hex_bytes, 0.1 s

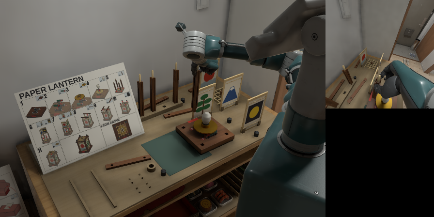R 131 593 1073, -25 89 38, 84 1 54, 4, tips 15 34 124, 15 62 125, 7 45 63, -10 42 56, -22 42 51. Base. Camera 881, 0 58 82, 100 0 0

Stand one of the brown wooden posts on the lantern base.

7CC8FC866800800800FFF800800800800800800800800800800800800800800800800800800
